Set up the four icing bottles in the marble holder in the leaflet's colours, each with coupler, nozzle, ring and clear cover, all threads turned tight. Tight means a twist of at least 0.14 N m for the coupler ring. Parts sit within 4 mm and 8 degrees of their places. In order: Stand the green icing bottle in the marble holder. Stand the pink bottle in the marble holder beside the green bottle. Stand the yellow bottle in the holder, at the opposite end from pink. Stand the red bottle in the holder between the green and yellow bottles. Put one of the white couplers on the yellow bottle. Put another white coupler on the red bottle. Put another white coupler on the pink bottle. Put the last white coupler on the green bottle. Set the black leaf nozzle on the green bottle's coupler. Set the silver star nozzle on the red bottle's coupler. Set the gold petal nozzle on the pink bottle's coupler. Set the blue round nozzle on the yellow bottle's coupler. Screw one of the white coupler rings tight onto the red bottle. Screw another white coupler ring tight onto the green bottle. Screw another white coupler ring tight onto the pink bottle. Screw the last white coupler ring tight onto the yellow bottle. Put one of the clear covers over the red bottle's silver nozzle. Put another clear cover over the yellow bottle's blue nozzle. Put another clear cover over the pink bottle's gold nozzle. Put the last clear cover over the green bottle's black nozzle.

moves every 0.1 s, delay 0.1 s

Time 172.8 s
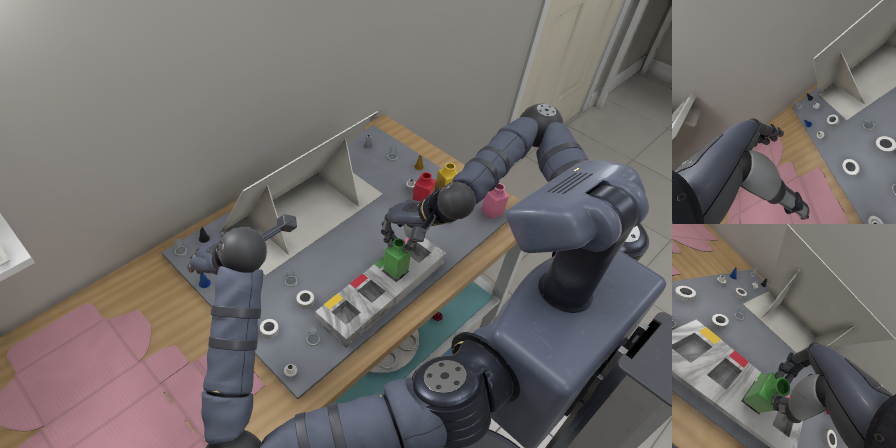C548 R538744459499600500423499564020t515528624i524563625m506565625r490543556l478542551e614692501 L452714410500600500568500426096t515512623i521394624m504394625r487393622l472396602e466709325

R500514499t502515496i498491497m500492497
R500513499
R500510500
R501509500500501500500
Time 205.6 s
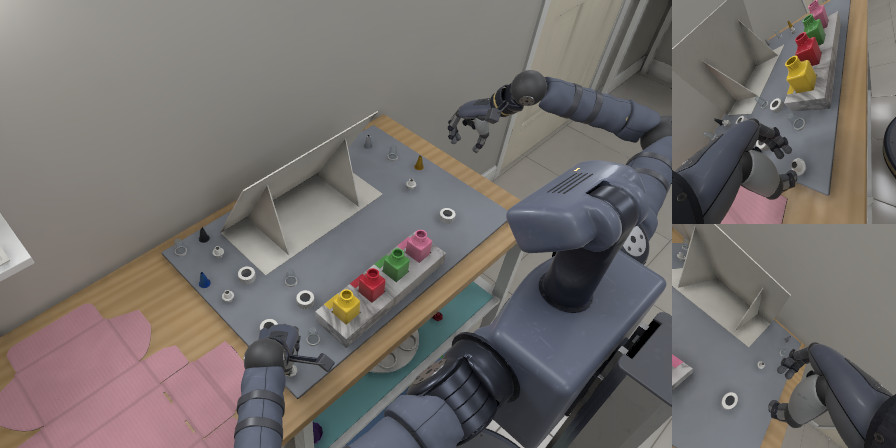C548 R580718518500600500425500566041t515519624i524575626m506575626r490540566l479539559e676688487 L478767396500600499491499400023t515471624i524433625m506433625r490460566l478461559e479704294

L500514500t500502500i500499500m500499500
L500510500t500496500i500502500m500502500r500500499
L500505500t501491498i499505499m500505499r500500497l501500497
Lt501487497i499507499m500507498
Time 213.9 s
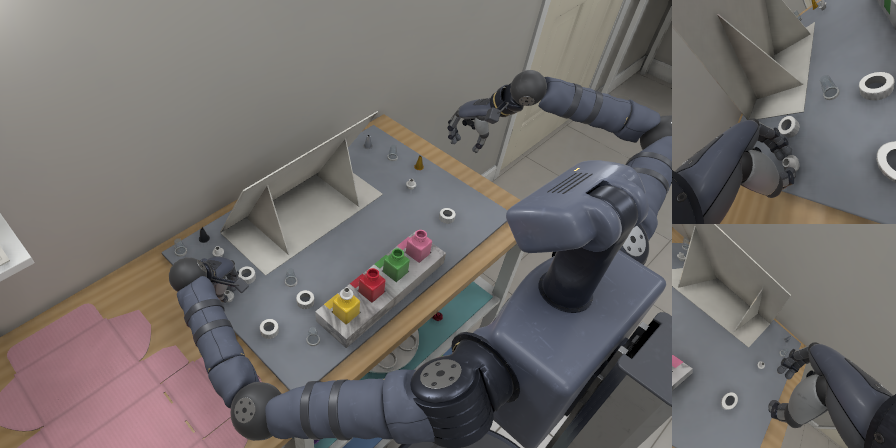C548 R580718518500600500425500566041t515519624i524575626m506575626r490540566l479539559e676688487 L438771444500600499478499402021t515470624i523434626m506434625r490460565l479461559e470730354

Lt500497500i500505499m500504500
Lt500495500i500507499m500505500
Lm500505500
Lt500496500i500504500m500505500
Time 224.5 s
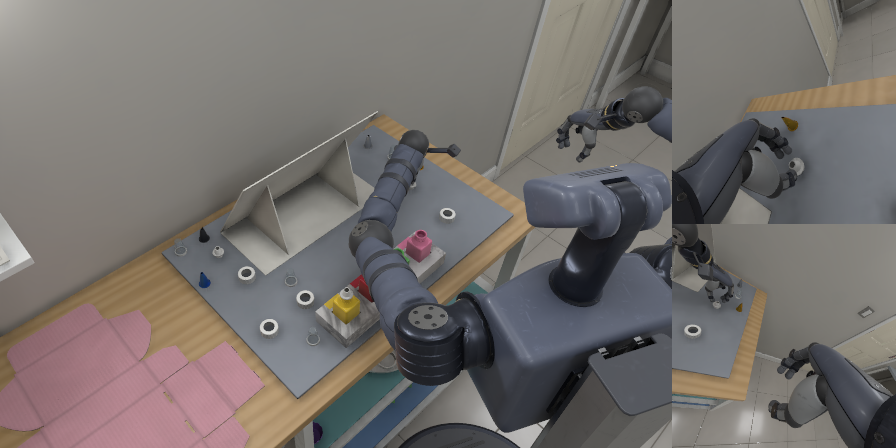C548 R643718512500600500460500592041t515519624i524575626m506575626r490540566l479539559e717687444 L555767542500600500491500400024t515472624i523434625m506433625r490460566l478461559e520725444

L500511500i500499500m500501500
L500505500
hold
hold
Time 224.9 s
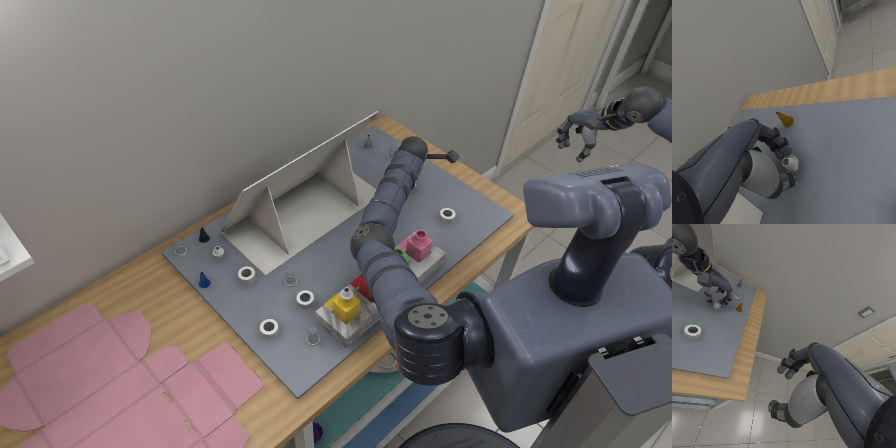C548 R643718513500600500460500592041t515519624i524575626m506575626r490540566l479539559e717687444 L555771542500600500491500400024t515472624i523433625m506434625r490460567l478461560e521727443

Lr500500499
Lt500497500i500504500m500504500
Lt500496500i500505500
Li500505500m500505500
Lt500497500i500505500m500505500
Lt500497500i500505500m500505500
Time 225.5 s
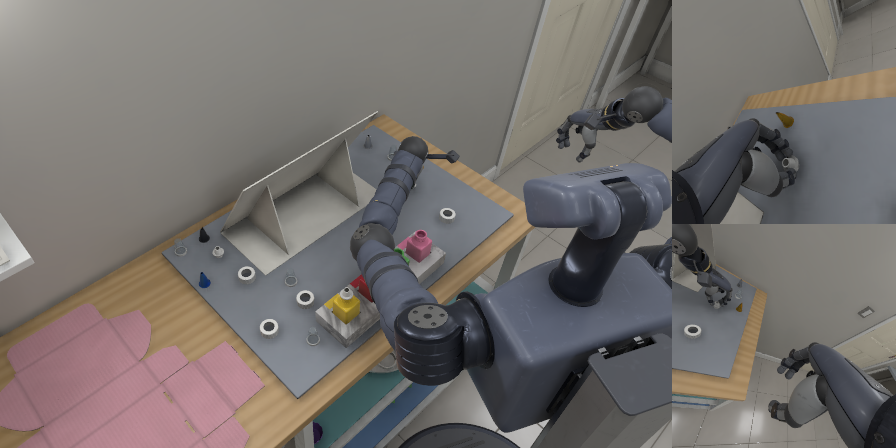C548 R643718512500600500460500592041t515519624i524575626m506575626r490540566l479539559e717687444 L555771541500600500491500400016t515469624i523438625m506438625r490460566l478461560e521727443

Lt500502500i500505500m500499500
Li500505500
Li500506500
Lt500495499i500502499m500503499l501500499
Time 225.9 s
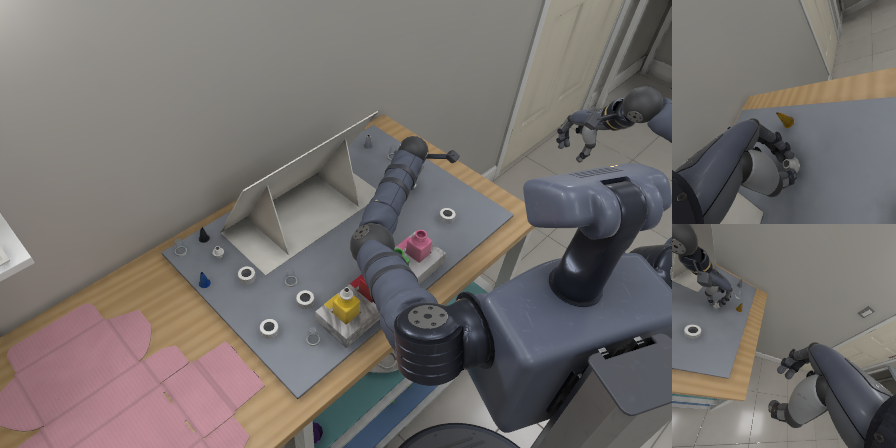C548 R643718512500600500460500592041t515519624i524575626m506575626r490540566l479539559e717687444 L555771542500600500491500400015t515471624i524444626m507438625r490460566l478461560e521727443

Lt501490498i499502498m500506498r500500498l501500497
L499499500t501491499m500505499r500500497
L500494500t501495499r500500497l501500497
L500487498t501495499i499506498r500500497e494493501
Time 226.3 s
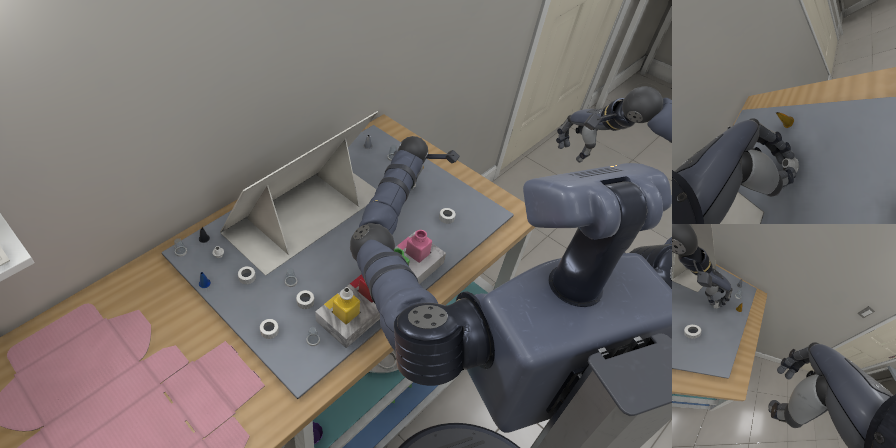C548 R643718513500600500460500592041t515519624i524575626m506575626r490540566l479539559e717687444 L555771541500600500491500400010t515467624i524443625m507442625r490460563l479461557e521726443

L500477490500501501500t501494498i499506498m499503499r500500497l500500498
L499470480500502501500t501492498i499506498m499503498r500500497l500500498
L498470468500502500500m500503498r500500497l500499498
L497473458500502499500t502490497i498506498m500504498r500499497l500499498
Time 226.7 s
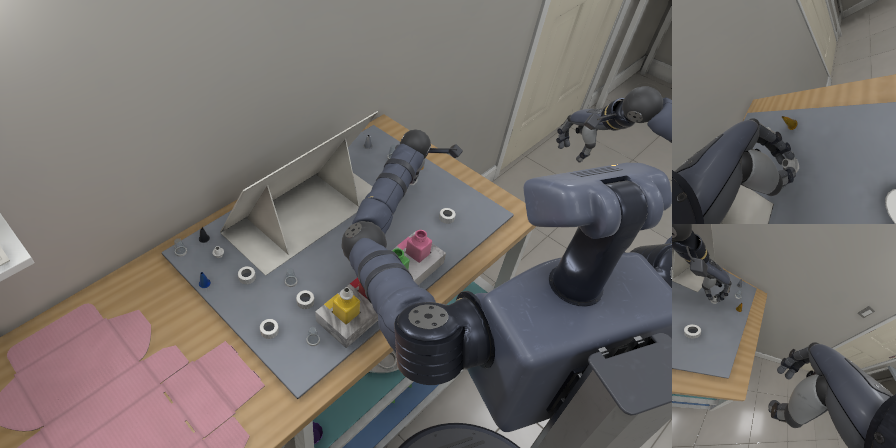C548 R643718513500600500460500592041t515519624i524575626m506575626r490540566l479539559e717687444 L555762537499600500490500401009t515467624i524445625m506443624r490460560l479461555e515725442

L498477453499502499500t502489496i498507497l500499498
L498479451499502500500t502488496m500505498l500499498
L498480451499503500500r499499499e472501484
L498480451499503500500t502489497l500499499e473498484
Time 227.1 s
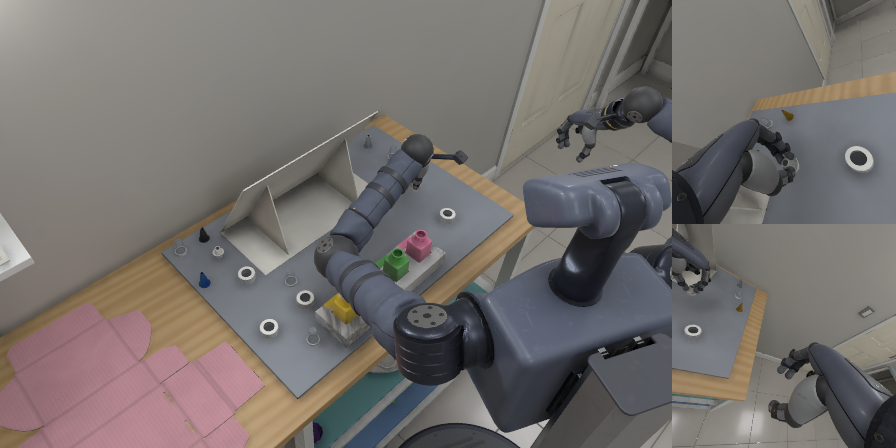C548 R643718512500600500460500592041t515519624i524575626m506575626r490540566l479539559e717687444 L554751518500600501487501401008t515466624i523445625m506443624r491459557l479459552e501728434

L498480451499502500500r500499499
L498480451499502500500
L499481450498503500500
L499483450i499507498r499499499
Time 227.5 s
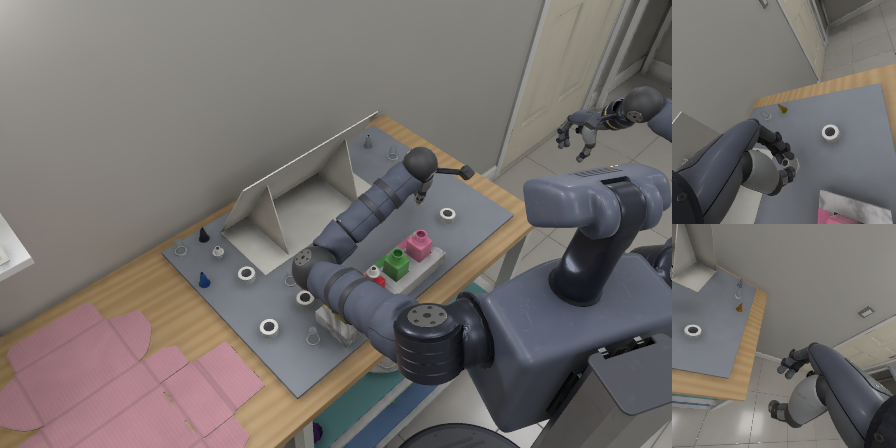C548 R643718512500600500460500592041t515519624i524575626m506575626r490540566l479539559e717687444 L554743496500600502484502401008t515467624i523445625m506443624r490458556l478458551e490727427

L498489454499502500500
L498497459499503500500
L499504474
L500509488499502500500
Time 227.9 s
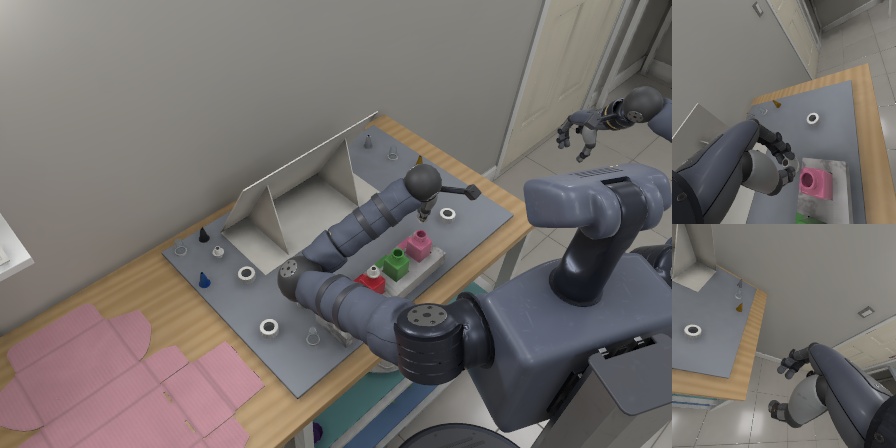C548 R643718512500600500460500592041t515519624i524575626m506575626r490540566l479539559e717687444 L553738476500600501480501402008t515466624i524445625m506443624r490457556l478458551e484728421

L500507496t502491498i498505498
Lt501493498i498504498m499504498
L500500500499500500500
hold
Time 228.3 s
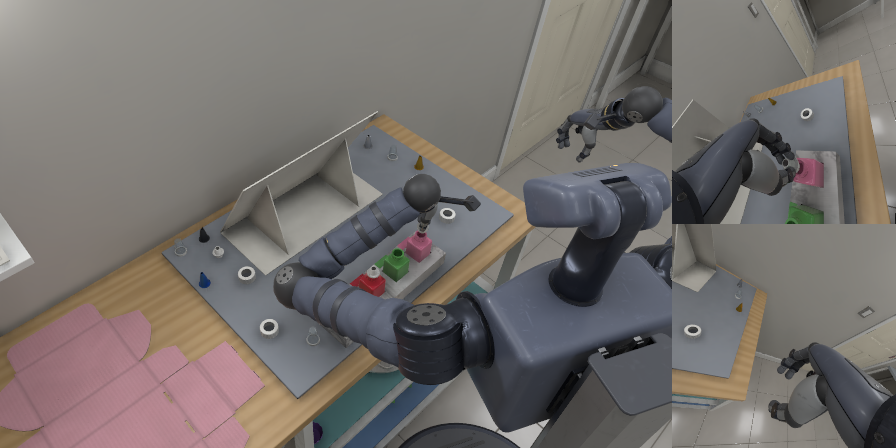C548 R643718513500600500460500592041t515519624i524575626m506575626r490540566l479539559e717687444 L553740473500600500479500402008t515467624i523445625m506443624r489457556l478458551e483729419

L500501500
L500505500502500500500
L500509500504500500500
L500511500504500500500
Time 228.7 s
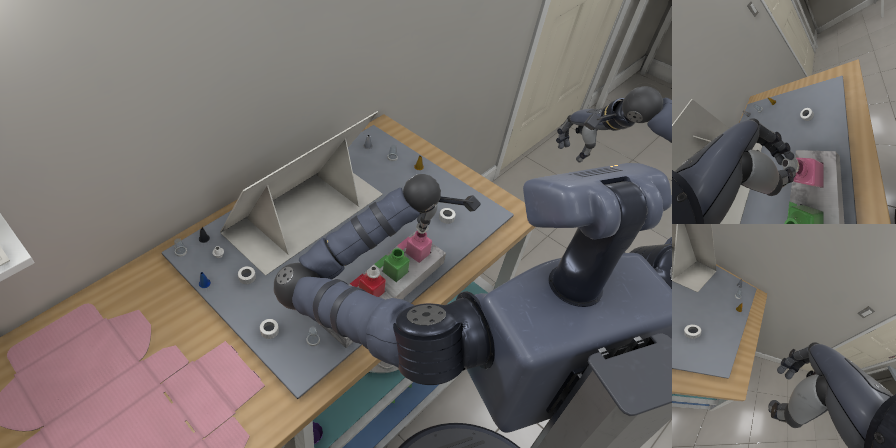C548 R643718513500600500460500592041t515519624i524575626m506575626r490540566l479539559e717687444 L553741473499600501479501402008t515467624i523444625m506443624r489457556l478458551e482730418

L500512500
L500511499
L500508500
L500504500
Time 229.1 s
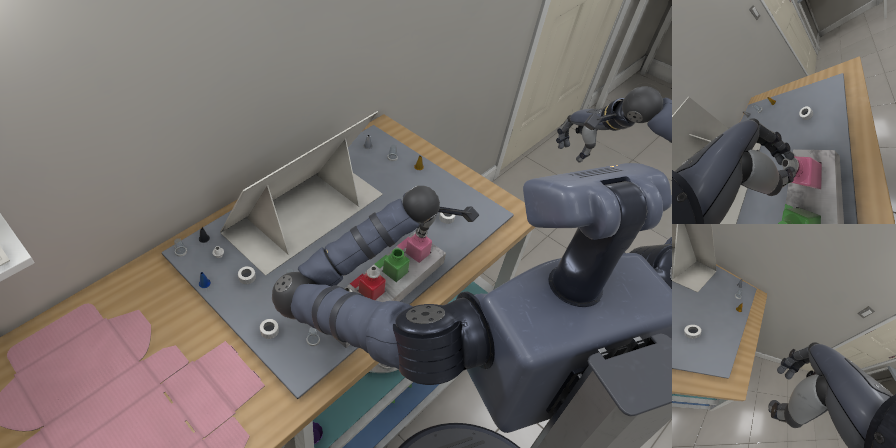C548 R643718512500600500460500592041t515519624i524575626m506575626r490540566l479539559e717687444 L553746473499600504479504402008t515467624i523444625m506443624r489457556l478458551e482733415

hold
Lt501491497
Lt501489497i499506498m500504498
L500501500t501492498i499505499
Lt500497499i500502499m500501499
Lt500501500i500499500m500499500
Lt500502500i500497500m500498500
L500500500t500503500i500496500m500496500
L500495500t500504500i500495500m500495500
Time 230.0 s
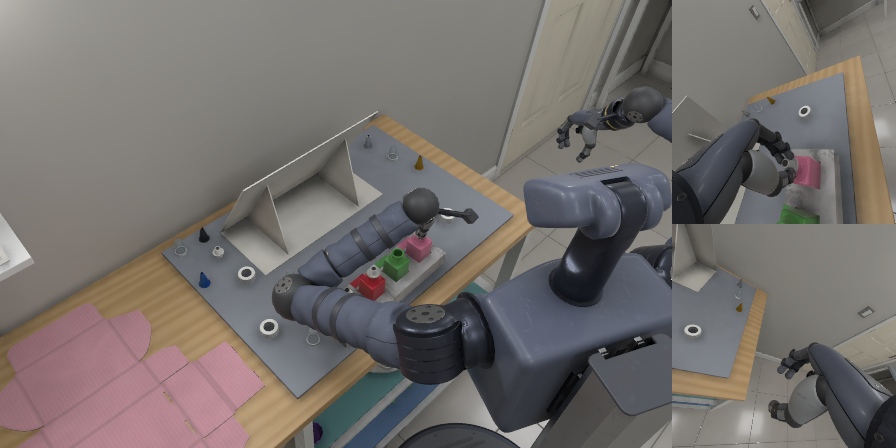C548 R643718512500600500460500592041t515519624i524575626m506575626r490540566l479539559e717687444 L553747473499600505479504402012t515469624i523443625m506442624r489457556l478458551e482734415

L498487500t500506500i500488500m500492501r500500503l500501501
L489480496498499500500t500504500i500491500r500501504l501502505
L476477492495498500500m501496501r500502507l500501504
L462483488496498499500r500501504e475484477
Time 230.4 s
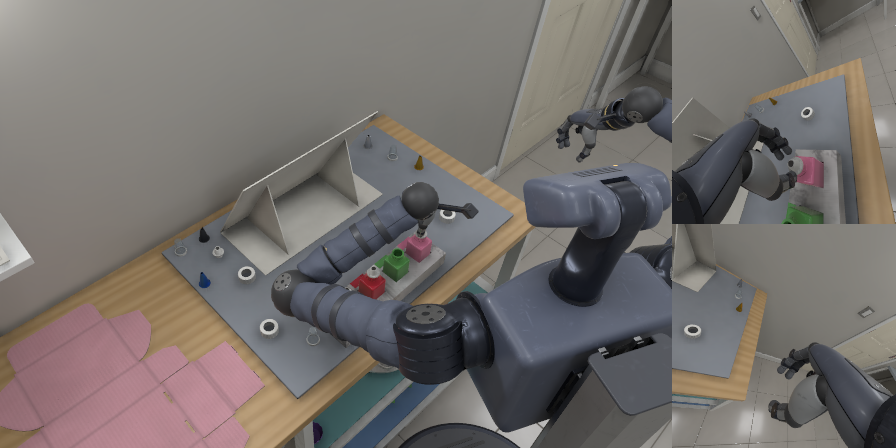C548 R643718513500600500460500592041t515519624i524575626m506575626r490540566l479539559e717687444 L550741472499600502480502402027t515474624i523432625m506433625r490458559l478460554e479729415

L452490486499498500500m500499500r500499503l500500502
L448495484500498500500m500499500r500500502
L447497485500498500500r500500502l501500502
L448499486500498500500
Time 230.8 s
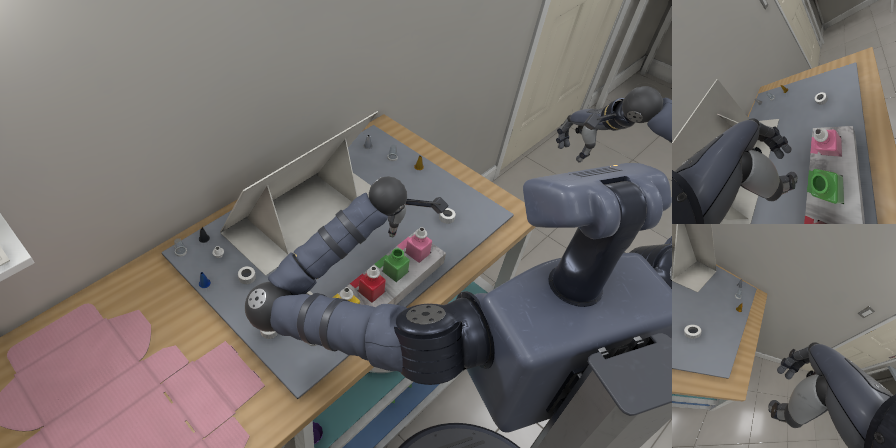C548 R643718512500600500460500592041t515519624i524575626m506575626r490540566l479539559e717687444 L529737466500600500483500401028t515475624i523432625m506432625r490459564l478460557e466724395

L448499486500498500500r500500501l500500502
L447499486500498500500r500501501
L447500486500498500500
L447500487500498500500r500501501l501501501
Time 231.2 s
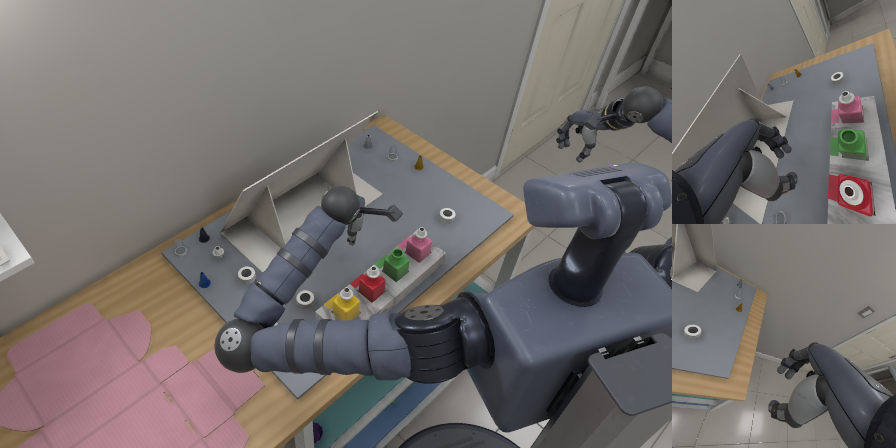C548 R643718512500600500460500592041t515519624i524575626m506575626r490540566l479539559e717687444 L506736459500600500486500401028t515475624i523432625m506432625r490459565l478460559e459716370

L447500489500498500500
L447499491500498501500
L446499492500497501500
L446500494500494500500
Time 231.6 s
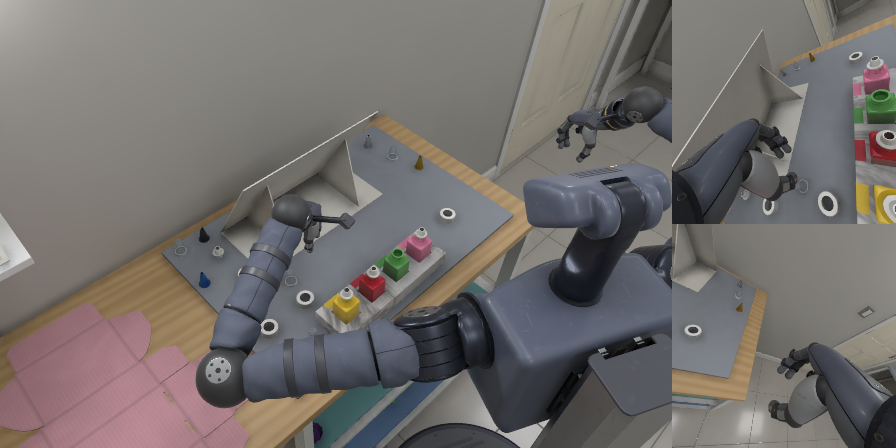C548 R643718512500600500460500592041t515519624i524575626m506575626r490540566l479539559e717687444 L486736455500600500488500401028t515475624i523432625m506432625r490460566l479461560e458707357

L446500496500492500500
L446500497500490500500
L445500499500489500500
L445500501500489501500
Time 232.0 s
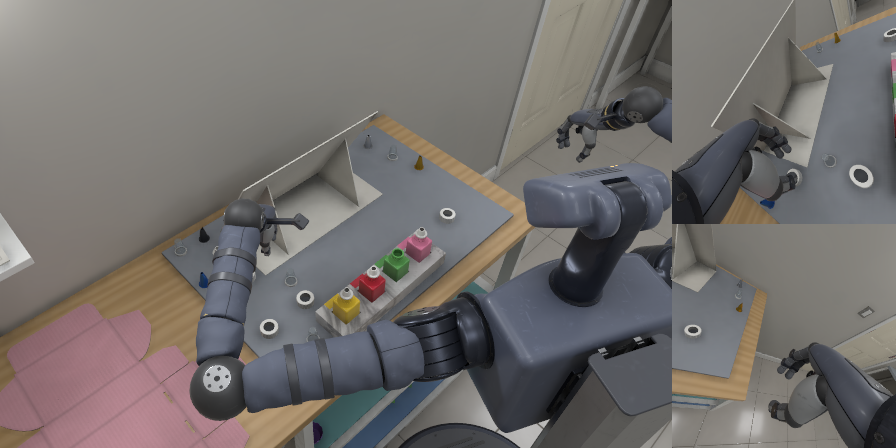C548 R643718512500600500460500592041t515519624i524575626m506575626r490540566l479539559e717687444 L462736452500600500499500400028t515475624i523432625m506432625r490460566l479461560e459699349

L447501504500488501500
L448505508500487500500
L450511513500486500500
L459520520500488498500e499524532
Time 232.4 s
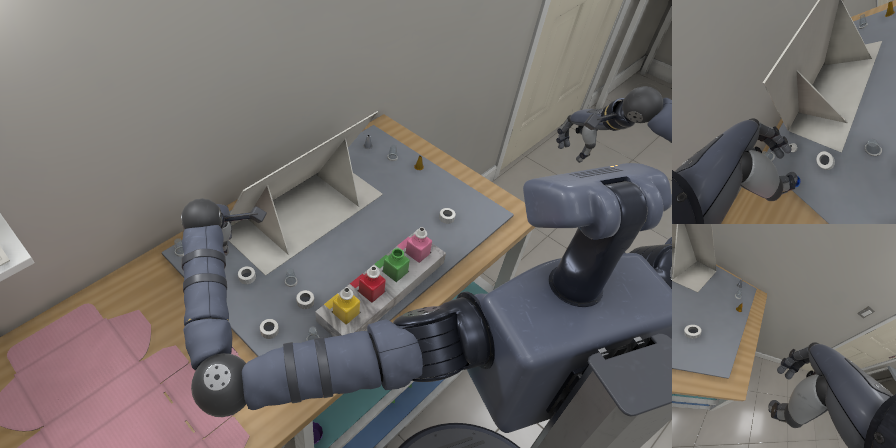C548 R643718512500600500460500592041t515519624i524575626m506575626r490540566l479539559e717687444 L438737454501600500517500402028t515475624i523432625m506432625r490460566l479461560e458704354

L469528527501492494500
L481533531503496492500
L491535532504498491500
L500534530503499491500
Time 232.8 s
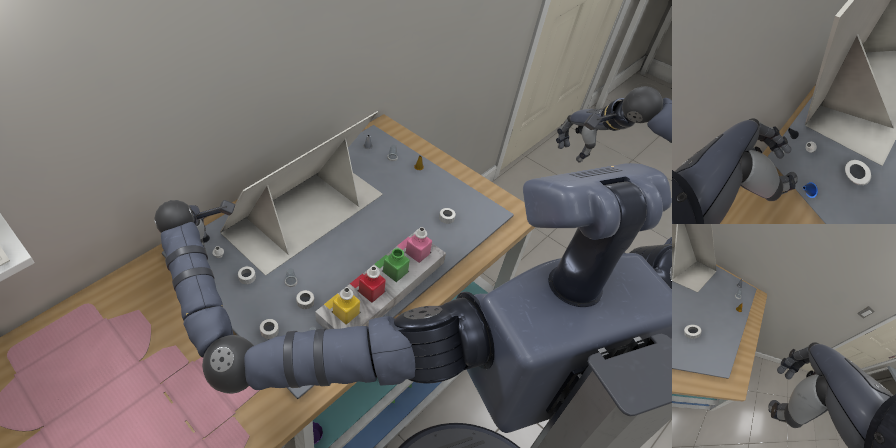C548 R643718513500600500460500592041t515519624i524575626m506575626r490540566l479539559e717687444 L423750466511599503530500405028t515475624i523432625m506432625r490460566l479461560e459718373

L506532527503500492500
L507524521502500495500
L504514513501500497500
L502506506
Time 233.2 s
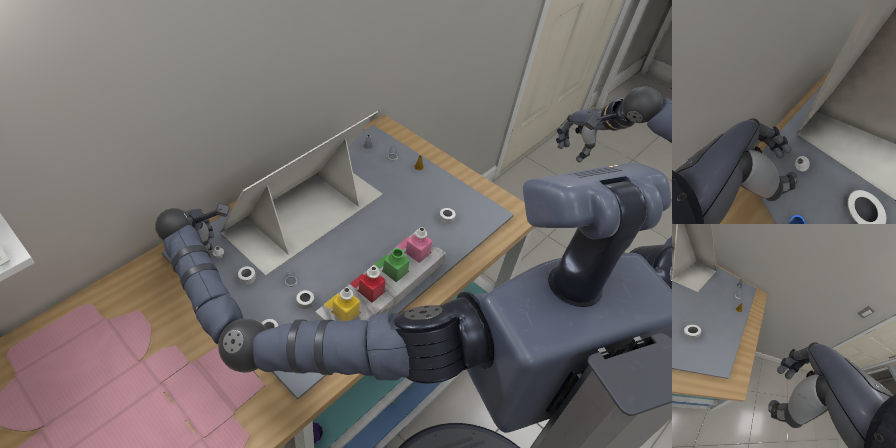C548 R643718513500600500460500592041t515519624i524575626m506575626r490540566l479539559e717687444 L425761475522597507530500405028t515475624i523432625m506432625r490460566l479461560e462723382

hold
hold
hold
L503503500i500499500
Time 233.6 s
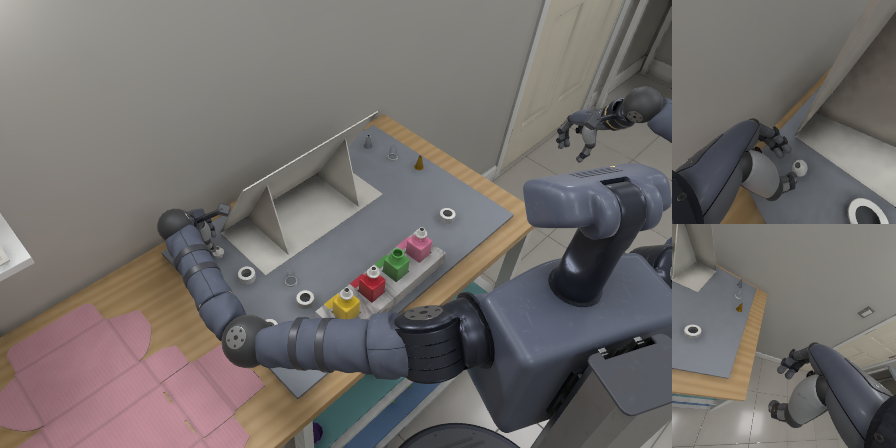C548 R643718512500600500460500592041t515519624i524575626m506575626r490540566l479539559e717687444 L425763477523597507530500405028t515475624i523432625m506432625r490460566l479461560e463724384

L505508501t501495499i500501500m500502499r500499499l500500499
L505513502t501500500i500499500m500501500r500499500l501500500
L504516502t501495500i500502500m500502500r500500499l500500499
L502515500t501491498i500504499m500504499r500500497l500500497
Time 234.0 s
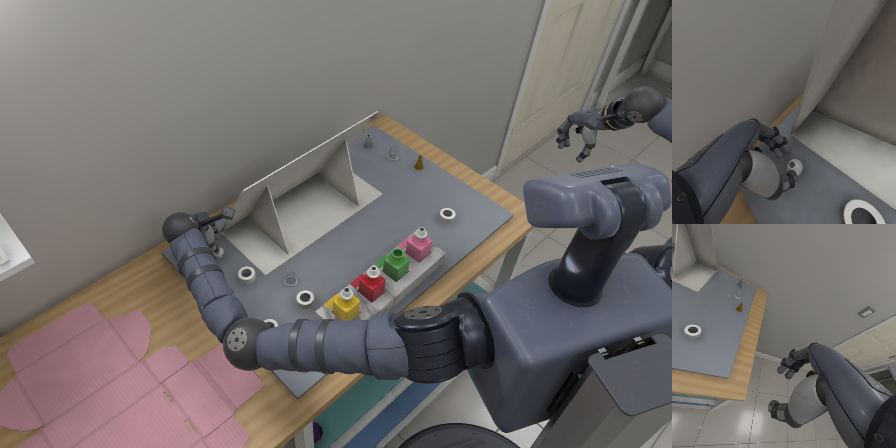C548 R643718512500600500460500592041t515519624i524575626m506575626r490540566l479539559e717687444 L427767478522597507530500405026t515473624i523431625m506433625r490459566l479461559e463725383

L501511500t501488497i500506499m500506498l501500497
L500506500t499503501i500498501m500500501r500500501l500500501
Lt499508502i500498501m500496501l500500502
Lm500496502
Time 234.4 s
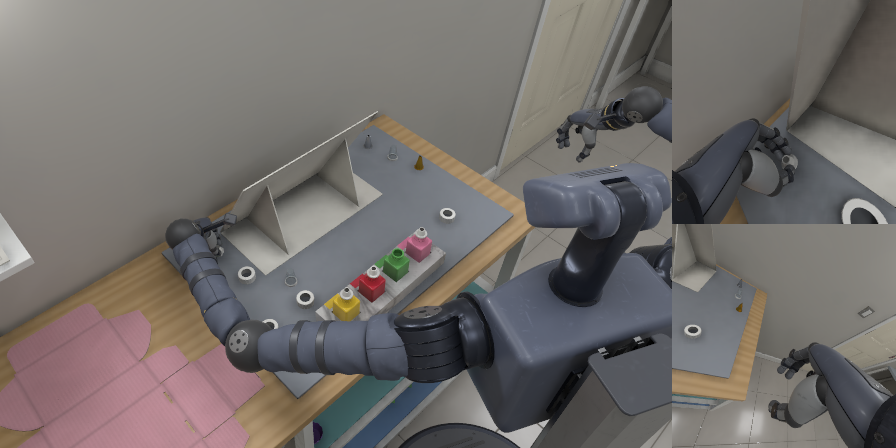C548 R643718512500600500460500592041t515519624i524575626m506575626r490540566l479539559e717687444 L427771478522597507530500405017t516467623i523434625m506436624r490460564l479461558e464727383

L501500500m500497501r500500501l500500501
hold
hold
hold
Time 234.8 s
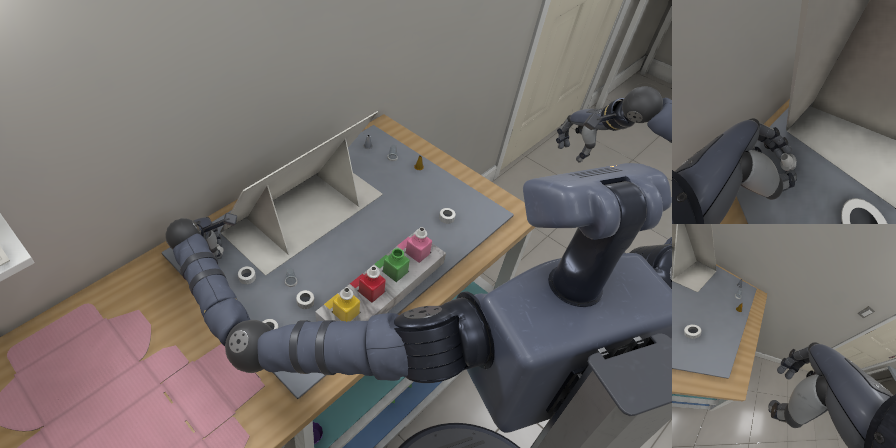C548 R643718512500600500460500592041t515519624i524575626m506575626r490540566l479539559e717687444 L428771478522597507530500405024t515472624i523433625m506433625r490460566l478461559e464727383

hold
Lm500501500
hold
hold
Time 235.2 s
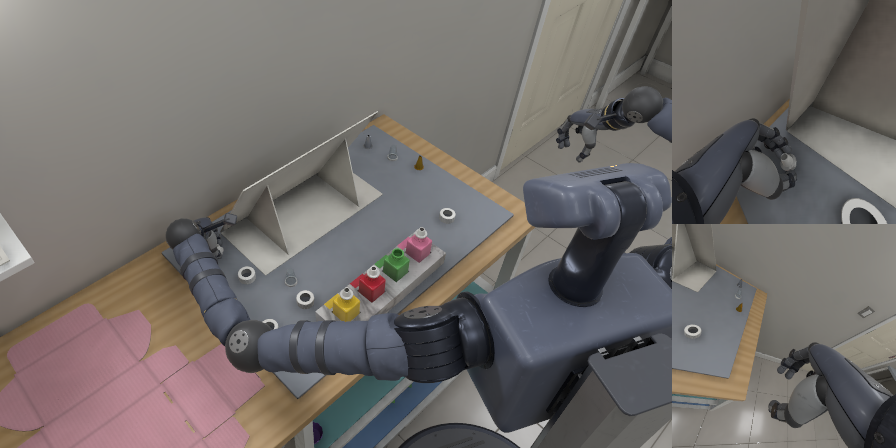C548 R643718512500600500460500592041t515519624i524575626m506575626r490540566l479539559e717687444 L428771478522597507530500405024t515472624i523433625m506433625r490460566l478461559e464727383

hold
hold
Lt500497500i500503500m500505500
Li500504500
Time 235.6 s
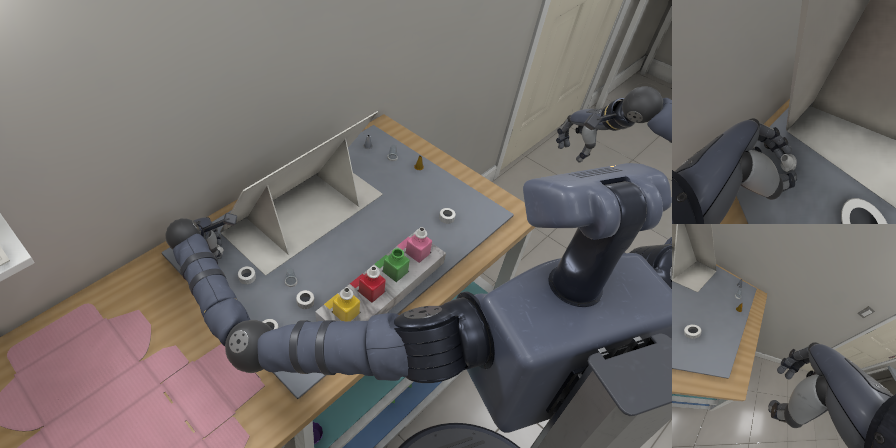C548 R643718512500600500460500592041t515519624i524575626m506575626r490540566l479539559e717687444 L428771478522597507530500405023t515472624i523434625m506434625r490460566l478461559e464727383

Lt500497500i500504500m500505500
Lt500497500i500504500m500505500
Li500504500m500505500
Lt500497500i500504500m500505500
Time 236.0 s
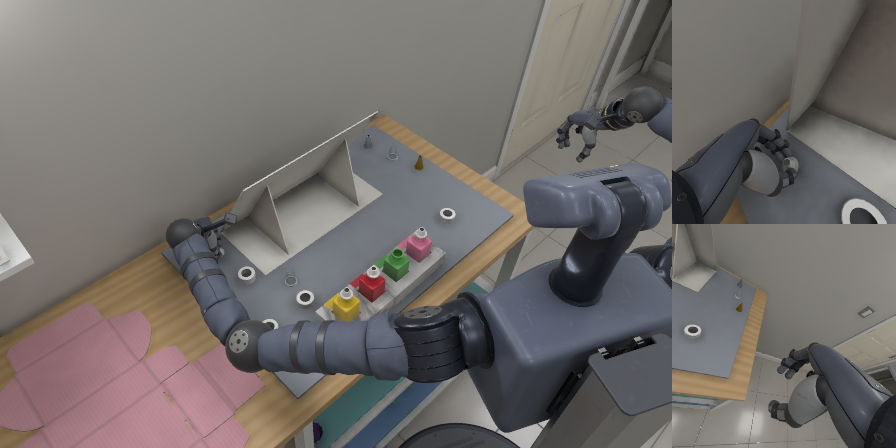C548 R643718512500600500460500592041t515519624i524575626m506575626r490540566l479539559e717687444 L428771478522597507530500405014t515468624i523440625m506440626r490460566l478461559e464727383

Lt500497500i500504500m500506499
Lt500502500i500505500m500506499
Li500505500m500501500
Li500505500
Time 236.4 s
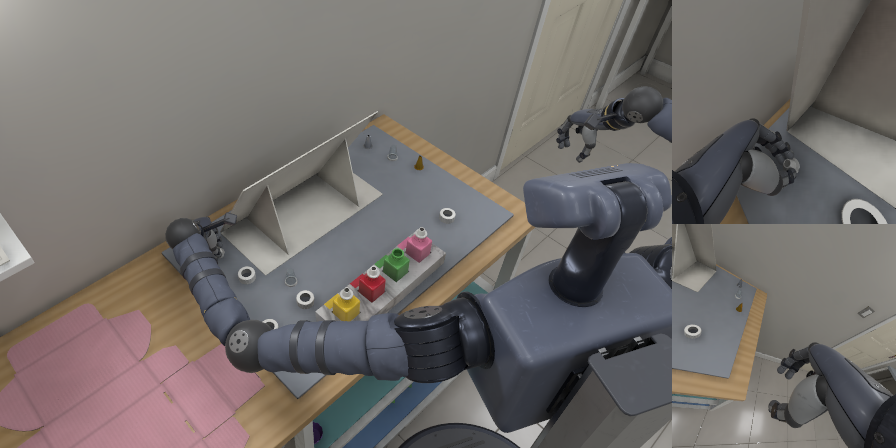C548 R643718512500600500460500592041t515519624i524575626m506575626r490540566l479539559e717687444 L427771478522597507530500405011t515470624i524444626m507444626r490460566l478461559e464727383

Lt500495499i500501499m500502499
Lt501490498i499503498m500505498r500500498l501500499
Lt501485496i499505497m499507497r500500497l501499497
Lt501485496i498506498m499507497r500500497
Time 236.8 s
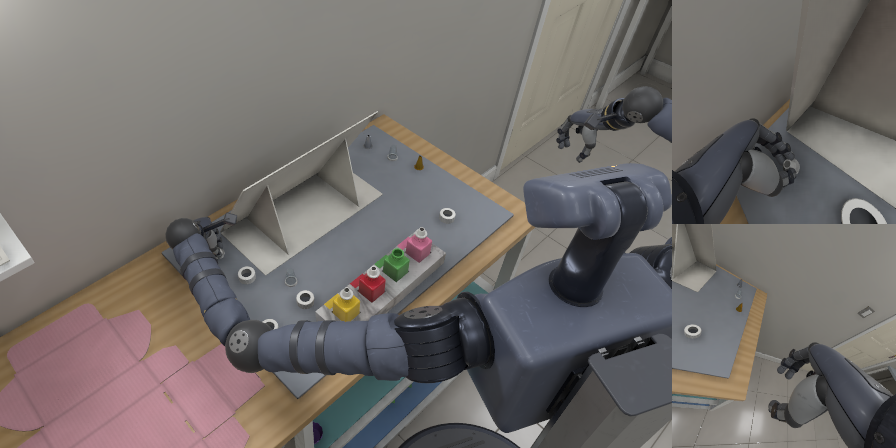C548 R643718512500600500460500592041t515519624i524575626m506575626r490540566l479539559e717687444 L428771478522597507530500405008t515468624i524446625m507444625r490460564l479461558e464727383

L500500500m499508497r500500497l501500497
L500495500t501487496m500508496r500500497l501500498
L500487499i499507497m500509496r500500497l500500498
L501472493500502502500r500500497l500500498
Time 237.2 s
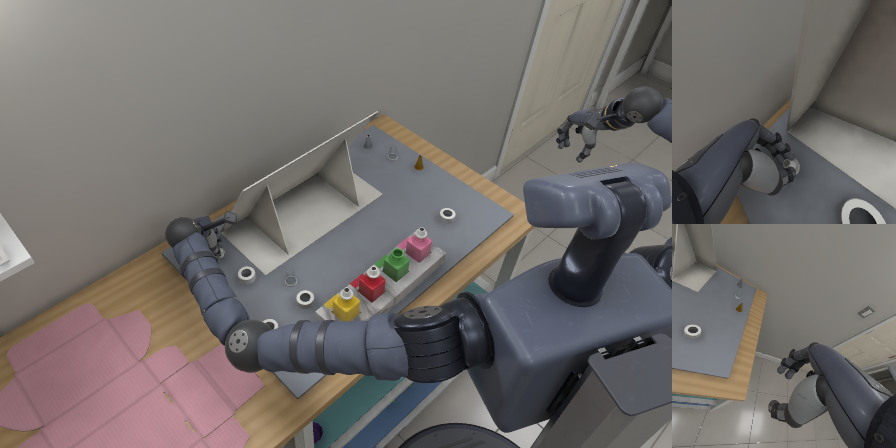C548 R643718513500600500460500592041t515519624i524575626m506575626r490540566l479539559e717687444 L428769477523597507530500405007t515467624i523445625m507444626r490460560l479460555e463726383

L502460487500504504500
L503453482500505505500r500499497l500499498
L503450480499506505500e491477482
L503448480499507505500
